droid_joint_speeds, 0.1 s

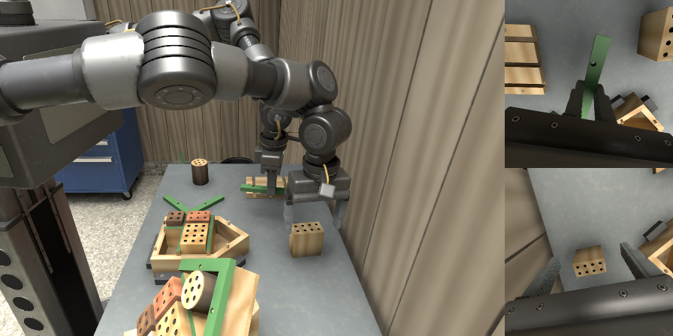R joints 103 -5 -129 49 -65 35 42, 660 -91 982, 1 0 -100, -96 -27 0, 95. L joints 105 4 -122 84 -60 18 -13, 565 75 956, 1 0 -100, -5 -100 0, 17. Torso joints 767. Base. Camera 590 -610 1392, -10 87 -48, 99 12 1

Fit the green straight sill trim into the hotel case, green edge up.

[-0.02, 0.00, 0.00, 0.00, 0.01, -0.01, 0.00, 0.14, 0.19, -0.20, 0.20, 0.71, 0.09, -0.18, -0.35, 1.00, 0.009, 0.000, 0.000, 0.00]
